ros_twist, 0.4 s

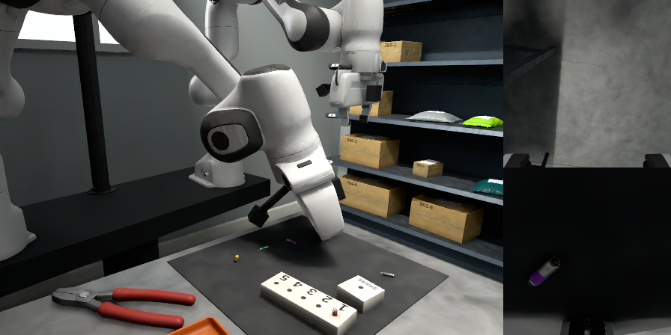R 680 4 15, 24 27 -93, -75 67 0, 4. L 572 314 166, 0 0 -100, 0 100 0, 80. Camera 966 -485 270, -65 71 -26, 74 68 0

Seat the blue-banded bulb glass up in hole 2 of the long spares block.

right_twist: {linear: {x: 0.036, y: -0.064, z: 0.077}, angular: {x: -0.44, y: 0.32, z: 0.56}}
right_gripper: {position: 0.004}
left_twist: {linear: {x: 0.000, y: 0.000, z: 0.000}, angular: {x: 0.00, y: 0.00, z: 0.00}}
left_gripper: {position: 0.080}
